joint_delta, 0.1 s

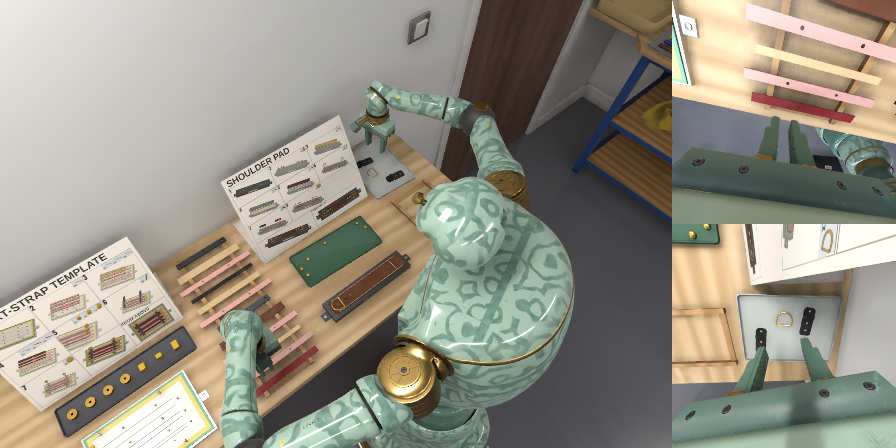R joints 72 62 -66 79 -137 111 78, 502 -461 142, -1 0 -100, 99 -17 -1, 46. L joints 78 61 -88 111 117 -109 66, 393 308 99, -17 6 -98, -34 -94 1, 14. Torso joints 352. Base. Camera 37 489 1277, 31 -46 -84, -85 -52 -3

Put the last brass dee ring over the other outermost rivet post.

R418479529475502416619500 B500500500
